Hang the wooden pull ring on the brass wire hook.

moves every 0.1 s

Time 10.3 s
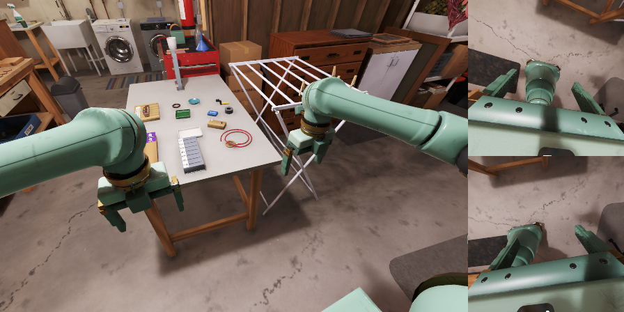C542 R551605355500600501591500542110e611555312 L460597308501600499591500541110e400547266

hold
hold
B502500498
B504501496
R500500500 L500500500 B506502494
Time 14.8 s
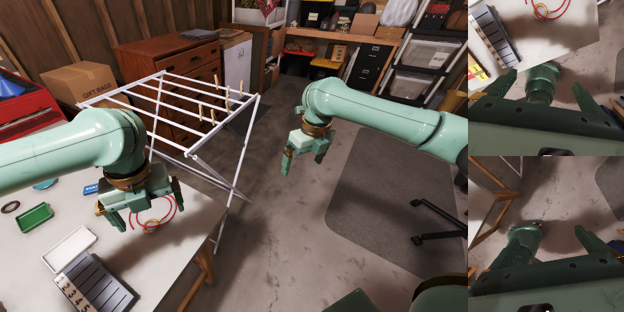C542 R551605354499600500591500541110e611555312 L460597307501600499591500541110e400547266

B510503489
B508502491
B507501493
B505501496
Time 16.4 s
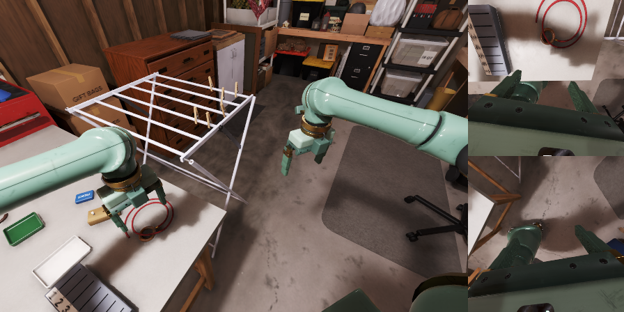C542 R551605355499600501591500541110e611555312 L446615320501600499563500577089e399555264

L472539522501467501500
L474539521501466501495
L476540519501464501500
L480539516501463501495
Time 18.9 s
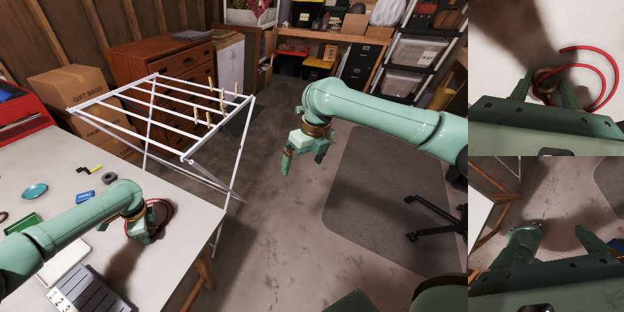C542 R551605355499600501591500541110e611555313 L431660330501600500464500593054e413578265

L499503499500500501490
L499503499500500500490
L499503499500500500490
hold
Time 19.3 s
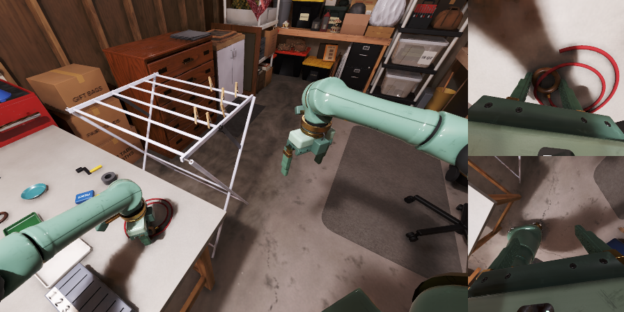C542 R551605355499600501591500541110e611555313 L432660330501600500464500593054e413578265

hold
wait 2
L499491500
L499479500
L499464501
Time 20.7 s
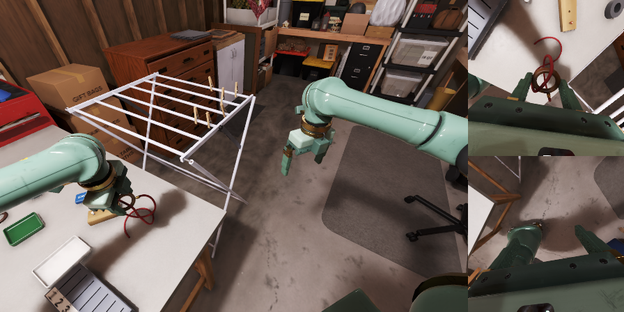C542 R551605355499600500591500541110e611555312 L429612330496597524499476597053e391556256

L493444501511517507500
L492444501510516508500
L491445501510516508500
L491446502511516509500
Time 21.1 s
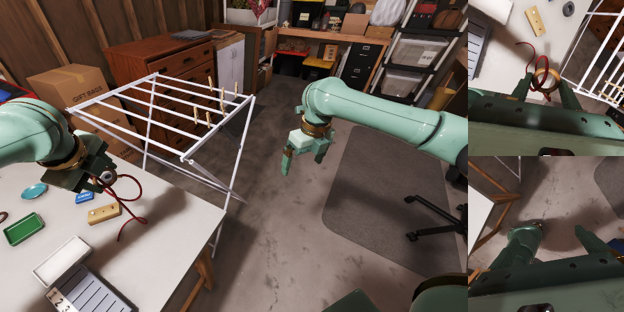C542 R551605355499600500591500541110e611555312 L425588330493591541526462589053e385546250

L490446501511516511500
L488445501512517512500
L487445501512517513500
L485445501512517515500
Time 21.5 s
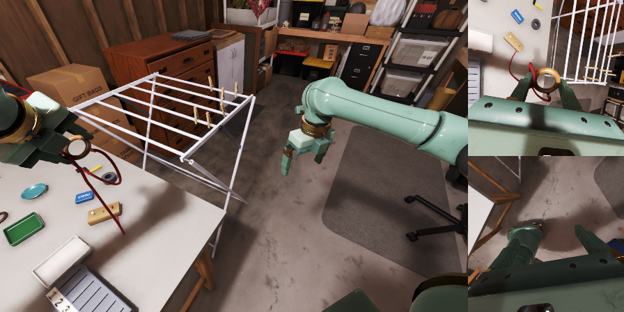C542 R551605355499600500591500541110e611555312 L420565331491581559555455571053e381539244

L484446502513516517500
L482448502513516518500
L480450502513516520500
L478454501514515522500
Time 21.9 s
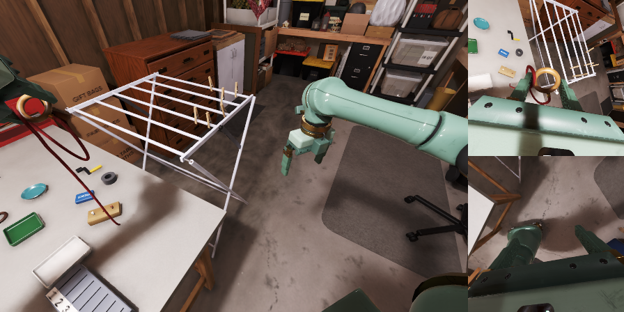C542 R551605355499600500591500541110e611555312 L413542332488565575581463545053e378534237

L478458501514514522500
L478466501513513523500
L477471502513512524500
L478479502513510523500
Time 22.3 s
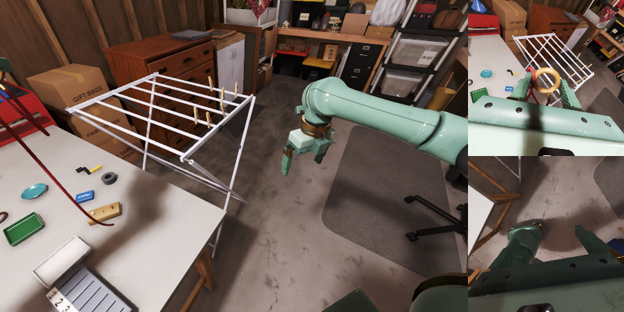C542 R551605355499600500591500541110e611555312 L403527332485543589597487522053e375536230

L480486501511507520500
L488493500506504511500
L497498499502501504500
hold
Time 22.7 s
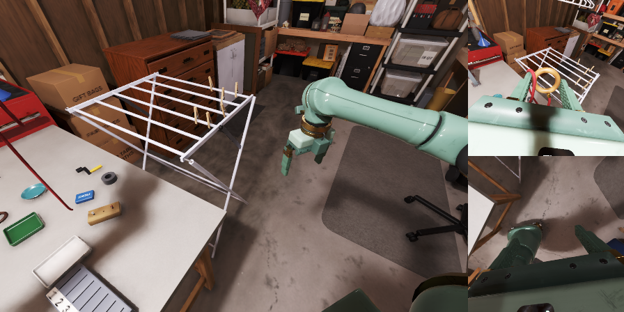C542 R551605355500600500591500541110e611555312 L398523333485531594599504515053e374539225

hold
L500500500
hold
hold
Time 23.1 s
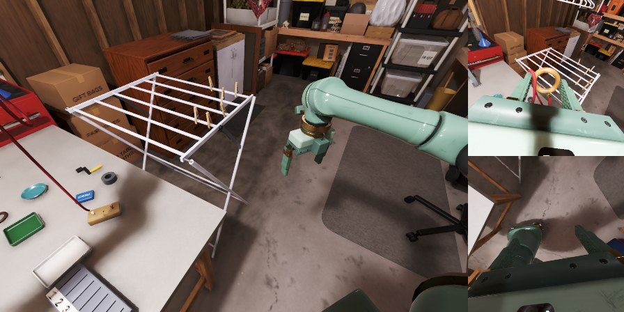C542 R551605355500600500591500541110e611555312 L398523333484531594599504515053e374539225

hold
hold
hold
hold
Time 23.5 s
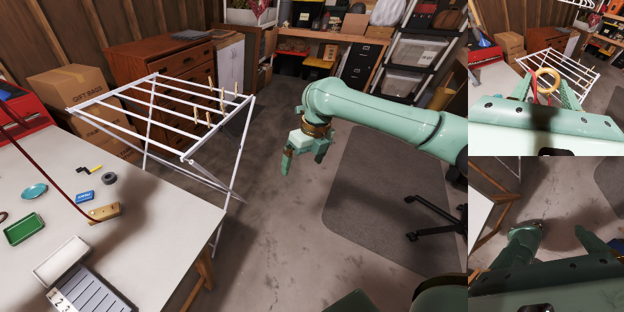C542 R551605355500600500591500541110e611555312 L398523333484531594599504515053e374539225

hold
hold
hold
hold
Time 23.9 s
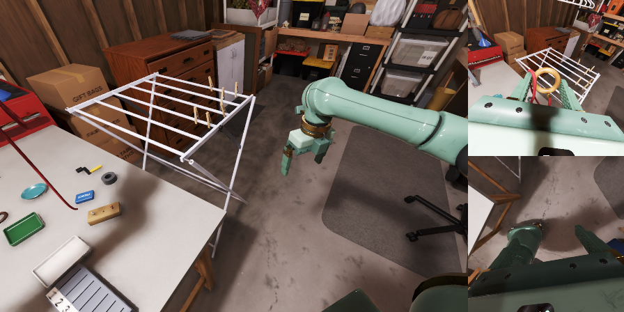C542 R551605355500600500591500541110e611555312 L398523333484531594599504515053e374539225

hold
hold
hold
hold
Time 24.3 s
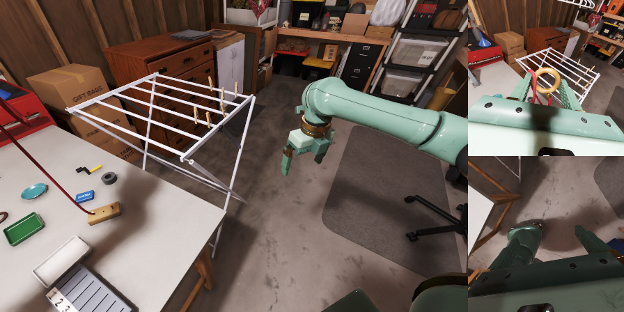C542 R551605355500600500591500541110e611555312 L398523333484531594599504515053e374539225

hold
hold
hold
hold
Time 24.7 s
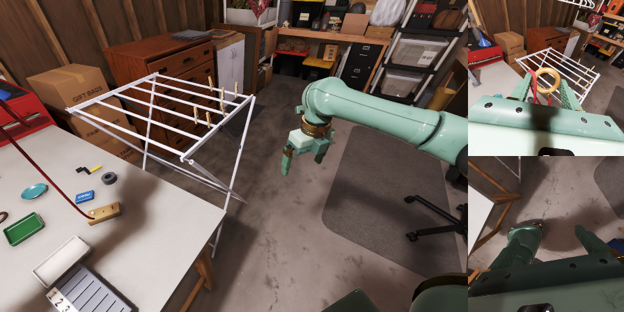C542 R551605355500600500591500541110e611555312 L398523333484531594599504515053e374539225

hold
hold
hold
hold
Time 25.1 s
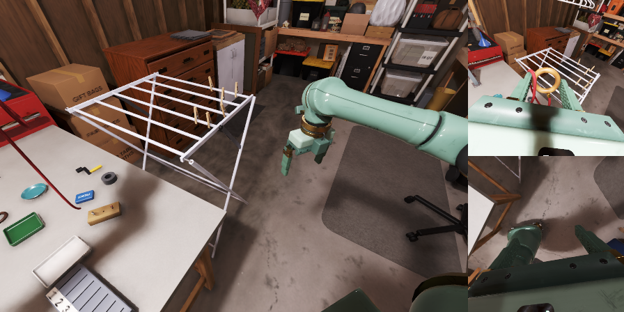C542 R551605355500600500591500541110e611555312 L398523333484531594599504515053e374539225

hold
hold
hold
hold
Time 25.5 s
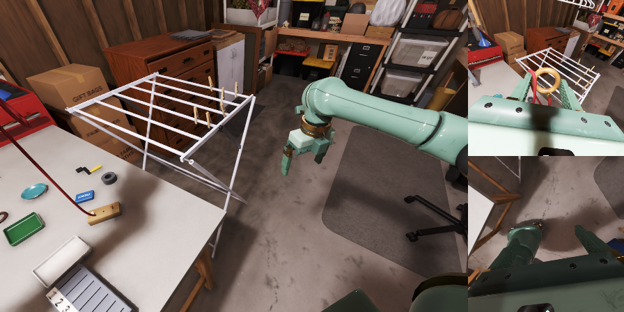C542 R551605355500600500591500541110e611555312 L398523333484531594599504515053e374539225

hold
hold
hold
hold
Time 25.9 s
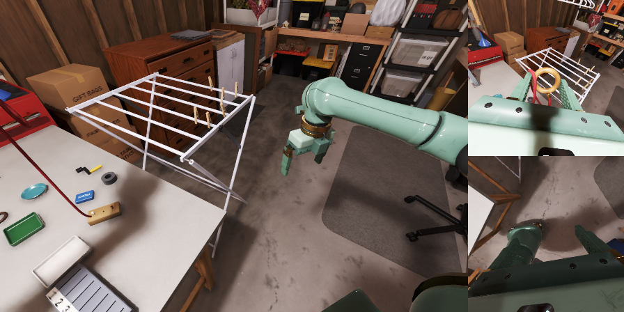C542 R551605355500600500591500541110e611555312 L398523333484531594599504515053e374539225

hold
hold
hold
hold
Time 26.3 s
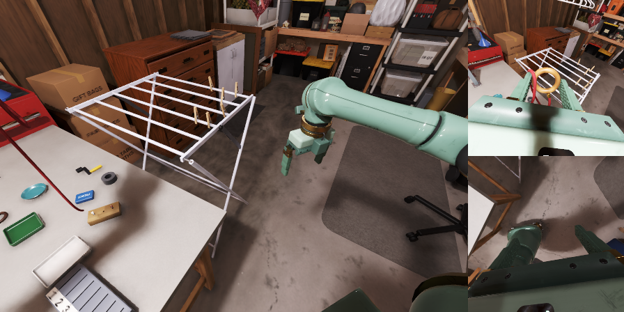C542 R551605355500600500591500541110e611555312 L398523333484531594599504515053e374539225

hold
hold
hold
hold
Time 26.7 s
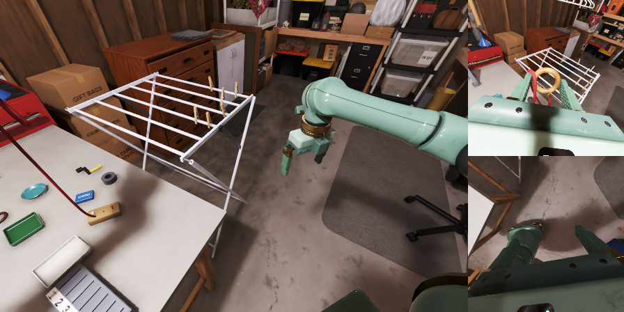C542 R551605355500600500591500541110e611555312 L398523333484531594599504515053e374539225

hold
hold
hold
hold
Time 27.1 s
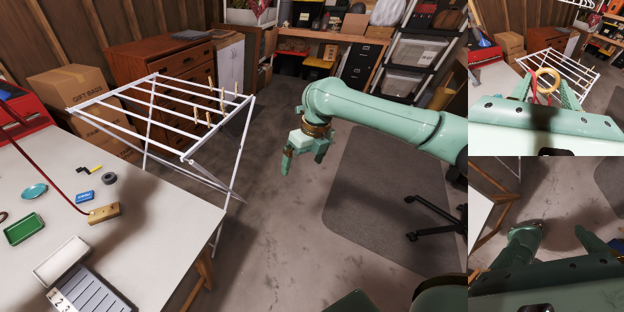C542 R551605355500600500591500541110e611555312 L398523333484531594599504515053e374539225

hold
hold
hold
B499501500
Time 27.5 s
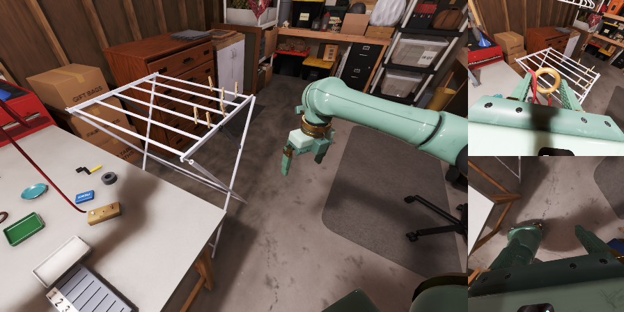C542 R551605355500600500591500541110e611555312 L398523333484531594599504515053e374539225

B497504499
B494507498
B491510497
B489513496
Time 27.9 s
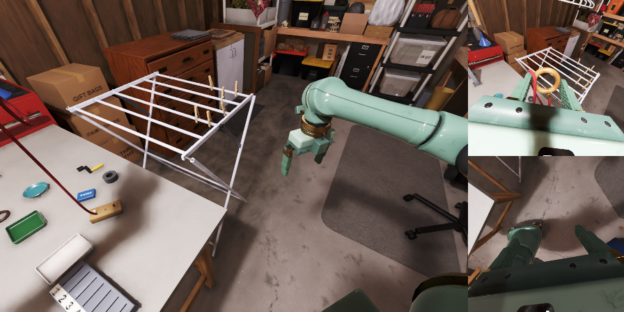C542 R551605354499600500591500541110e611555312 L398523333484531594599504515053e374539225

B486517495
B483520494
B481523493
B479525492
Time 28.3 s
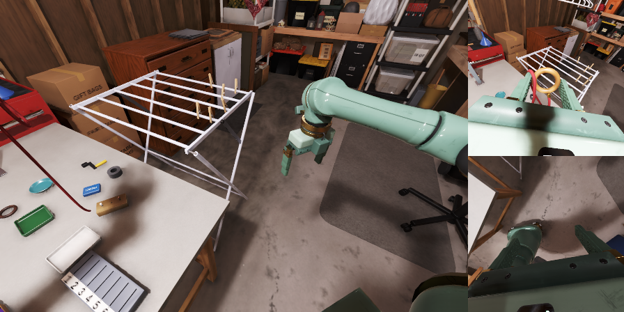C542 R551605354499600500591500541110e611555312 L398523333484531594599504515053e373539225

B477527491
B474530491
B472533491
B471534490
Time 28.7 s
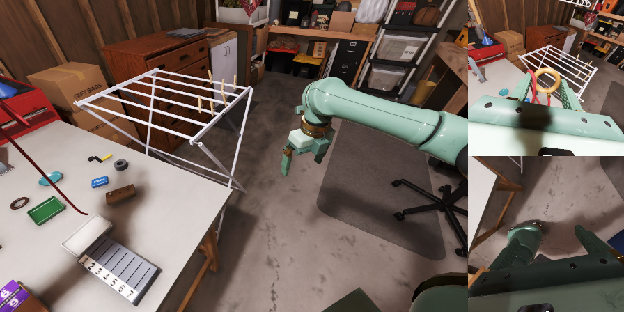C542 R551605354499600500591500542110e611555312 L398523333484531594599504515053e373539225

B470536489
B468538488
B468538488
B466540488
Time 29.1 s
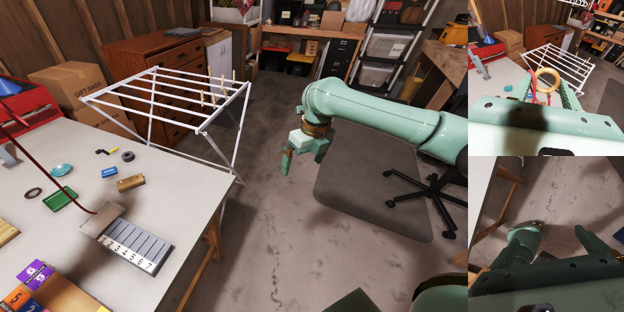C542 R551605355499600500591500541110e611555312 L398523333484531594599504515053e374539225

B465542488
B465542488
B465542488
B464542487
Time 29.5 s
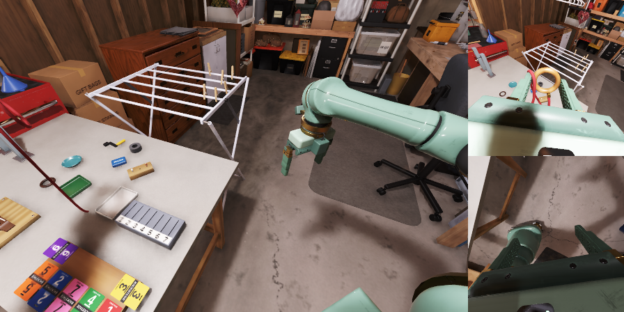C542 R551605355500600501591500541110e611555313 L398523333484531594599504515053e374539225

B464543487
B465542488
B465542487
B466540488
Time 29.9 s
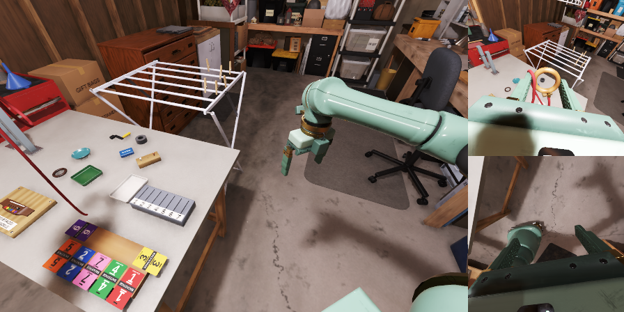C542 R551605355500600501591500541110e611555313 L398523333484531594599504515053e374539226

B467539488
B469538488
B470536489
B470535490
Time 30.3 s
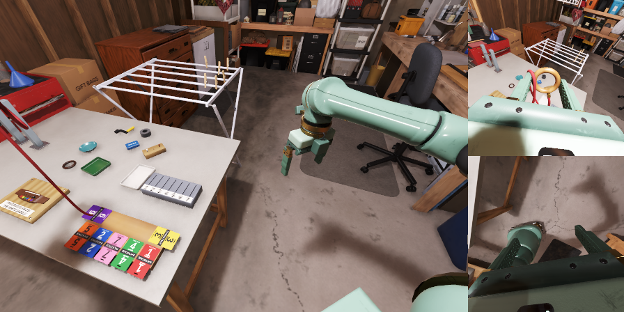C542 R551605355500600500591500541110e611555312 L398523333484531594599504515053e374539225

B472533491
B474530491
B477528491
B479526492
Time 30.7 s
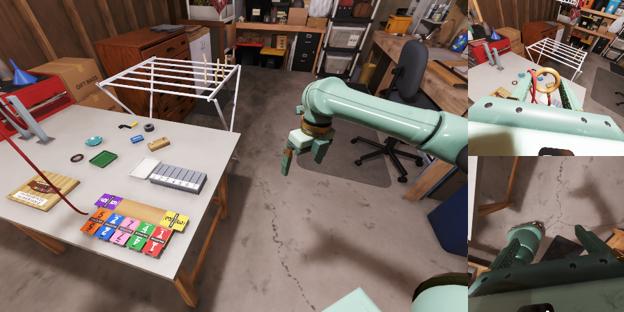C542 R551605355499600501591500541110e611555313 L398523333484531594599504515053e373539226

B481523493
B483519494
B485517495
B488514496
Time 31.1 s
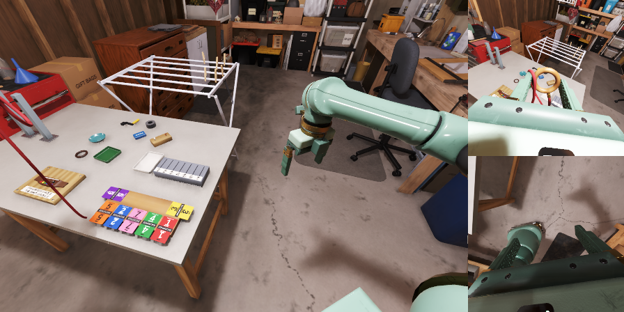C542 R551605355499600501591500541110e611555313 L398523333484531594599504515053e373539225

B491510497
B493508498
B496505499
hold
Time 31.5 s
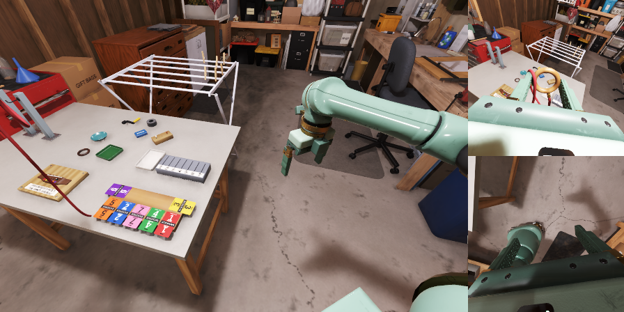C542 R551605355500600501591500541110e611555313 L398523333484531594599504515053e374539226

B501502499
B503505498
B505508498
B506510498
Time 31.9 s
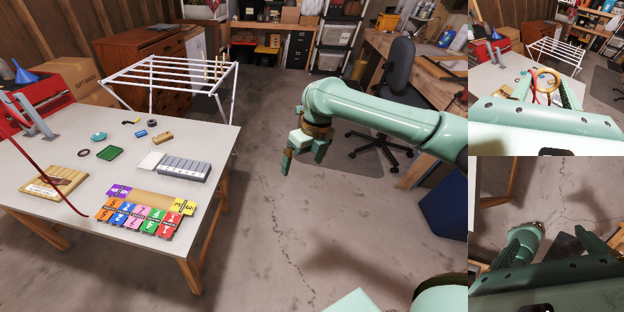C542 R551605355499600500591500542110e611555312 L398523333484531594599504515053e373539225

B508513496
B510517495
B511519495
B512522494
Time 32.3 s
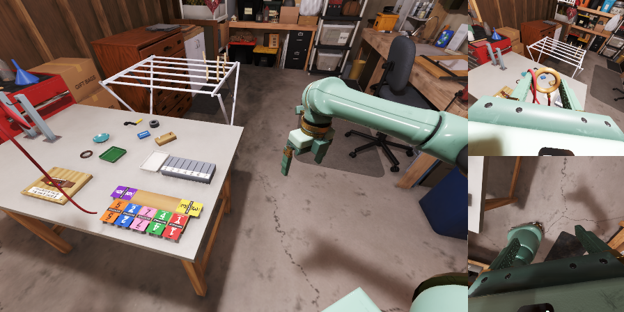C542 R551605355499600500591500542110e611555312 L398523333484531594599504515053e373539225

B513525493
B515528492
B517530492
B518532492
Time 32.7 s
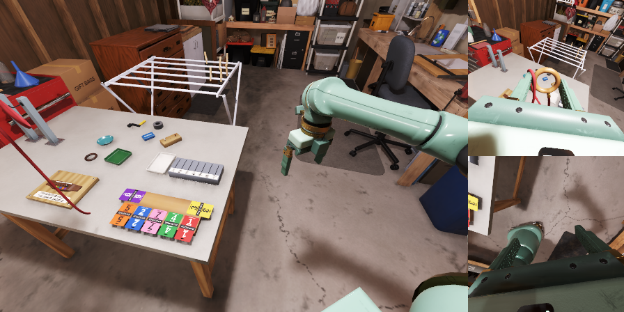C542 R551605355499600501591500542110e611555313 L398523333484531594599504515053e373539225

B519534491
B520537490
B522540489
B523541488
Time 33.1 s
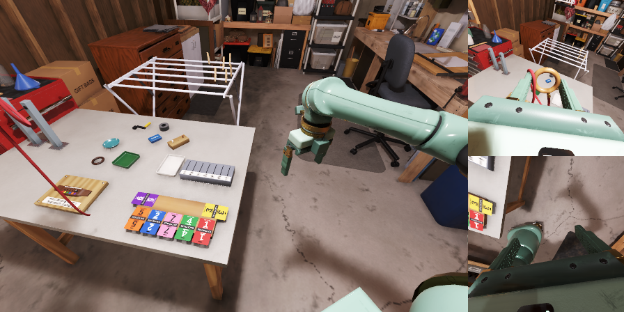C542 R551605355499600501591500542110e611555313 L398523333484531594599504515053e373539225

B524543488
B525545488
B527547487
B527548487
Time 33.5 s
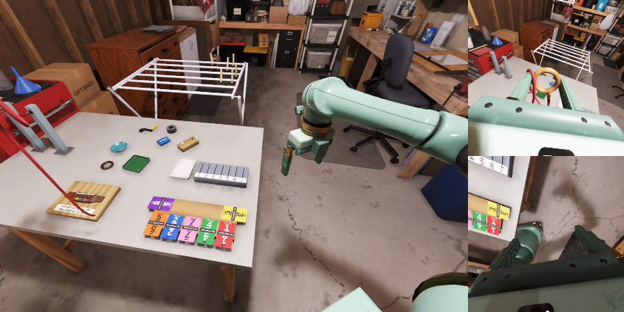C542 R551605355499600501591500541110e611555313 L398523333484531594599504515053e373539225

B528550487
B528551486
B529552485
B530552486
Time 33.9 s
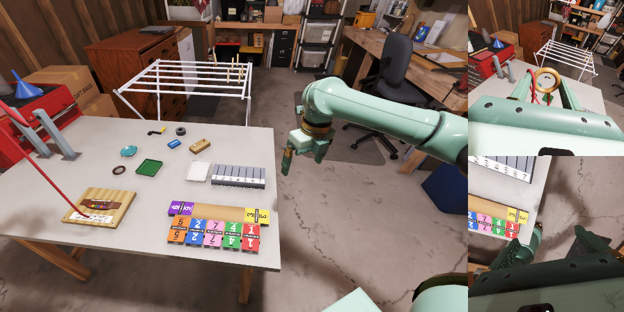C542 R551605355500600501591500541110e611555313 L398523333484531594599504515053e374539225

B530554486
B530554485
B531555484
B531555485
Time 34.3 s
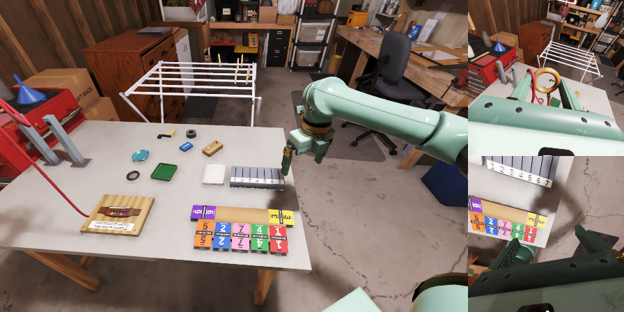C542 R551605355499600501591500541110e611555313 L398523333484531594599504515053e373539225

B531555485
B532556485
B532556485
B531556485
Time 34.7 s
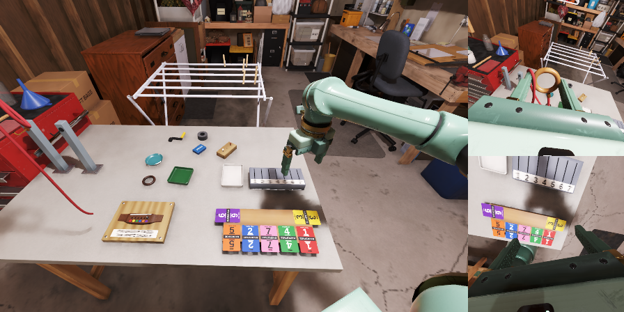C542 R551605355499600501591500542110e611555312 L398523333484531594599504515053e374539225

B530555485
B530553485
B530552485
B529552486
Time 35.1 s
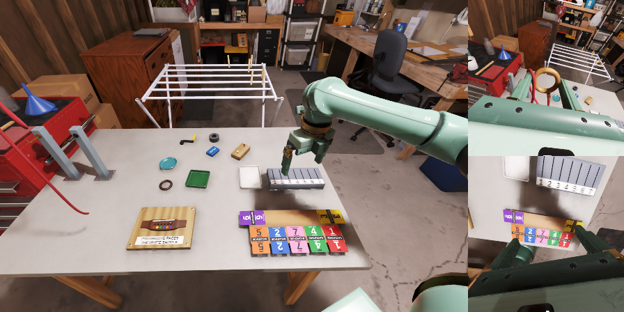C542 R551605355499600501591500541110e611555312 L398523333484531594599504515053e373539225

B528551486
B528550486
B528549487
B526547487
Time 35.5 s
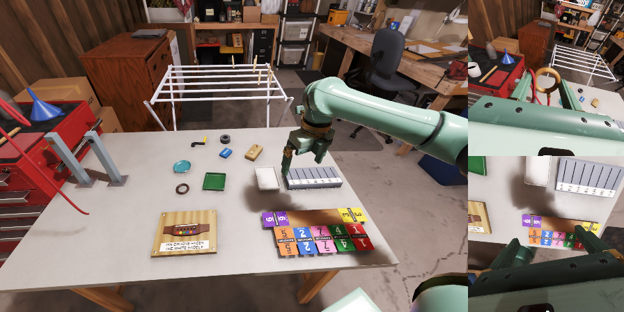C542 R551605355500600501591500541110e611555313 L398523333484531594599504515053e374539225

B525546487
B524543488
B523541489
B523540490
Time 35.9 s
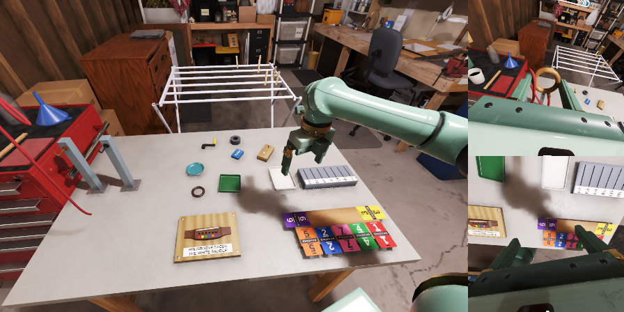C542 R551605355500600501591500541110e611555312 L398523333484531594599504515053e374539225

B522538490
B519535490
B518534491
B517531492
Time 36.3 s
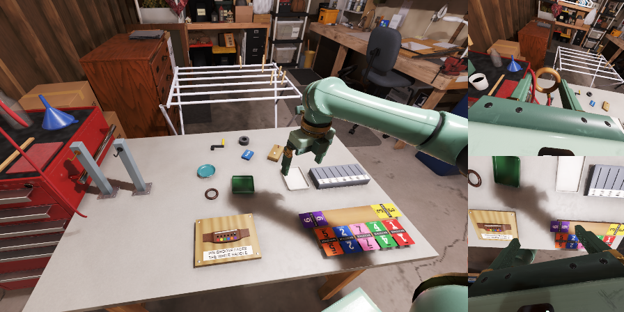C542 R551605355500600500591500541110e611555312 L398523333484531594599504515053e374539225

B516528492
B514525493
B513523494
B511520494
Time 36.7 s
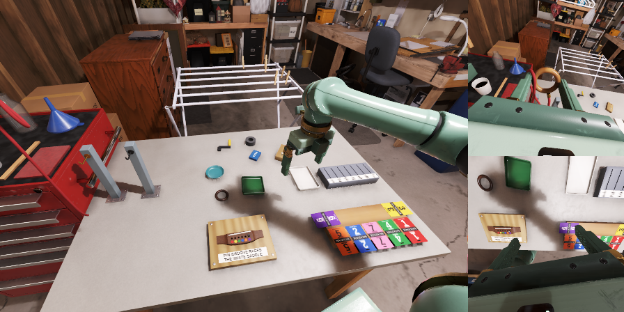C542 R551605355500600500591500541110e611555312 L398523333484531594599504515053e374539225

B509517495
B508515496
B507512497
B505509498
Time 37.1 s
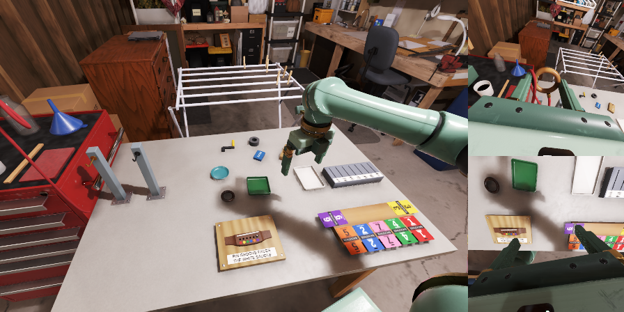C542 R551605355500600501591500541110e611555312 L398523333484531594599504515053e374539225

B503506499
hold
hold
hold
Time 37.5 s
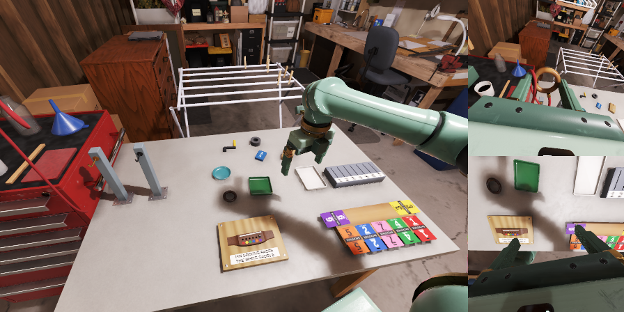C542 R551605355500600501591500541110e611555312 L398523333484531594599504515053e374539225

hold
hold
hold
hold
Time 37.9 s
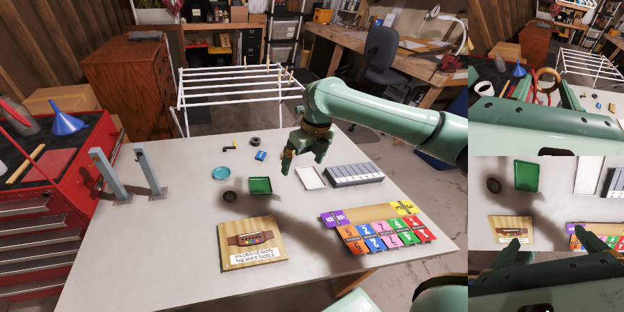C542 R551605355500600500591500541110e611555312 L398523333484531594599504515053e374539225

hold
hold
hold
hold
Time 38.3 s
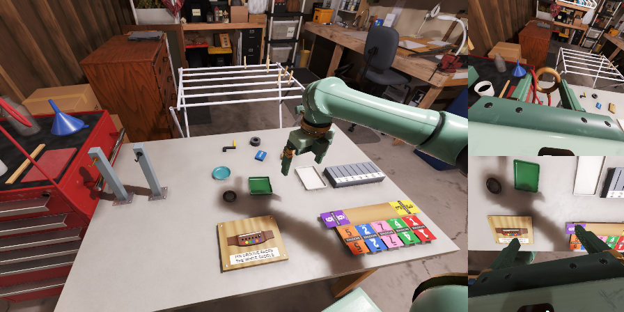C542 R551605355500600500591500541110e611555312 L398523333484531594599504515053e374539225

hold
hold
hold
hold
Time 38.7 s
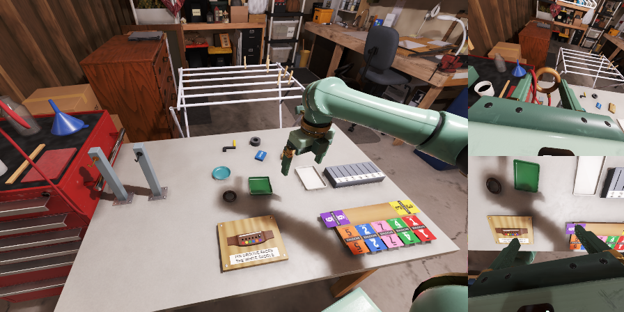C542 R551605355500600500591500541110e611555312 L398523333484531594599504515053e374539225

hold
hold
hold
hold
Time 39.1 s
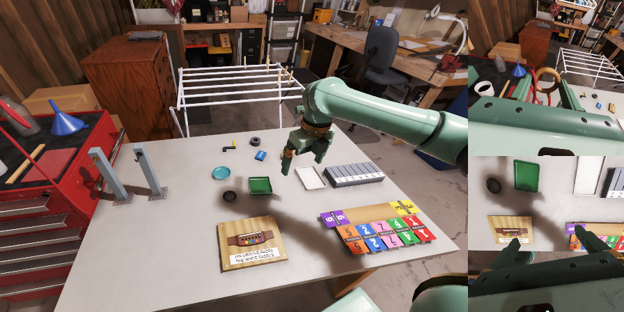C542 R551605355500600500591500541110e611555312 L398523333484531594599504515053e374539225

hold
hold
hold
hold
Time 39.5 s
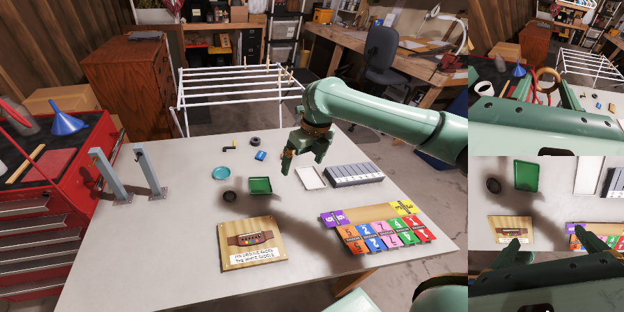C542 R551605355500600500591500541110e611555312 L398523333484531594599504515053e374539225

hold
hold
hold
hold
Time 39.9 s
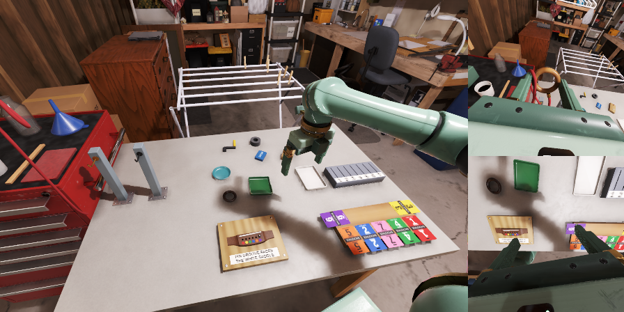C542 R551605355500600500591500541110e611555312 L398523333484531594599504515053e374539225

hold
hold
hold
hold
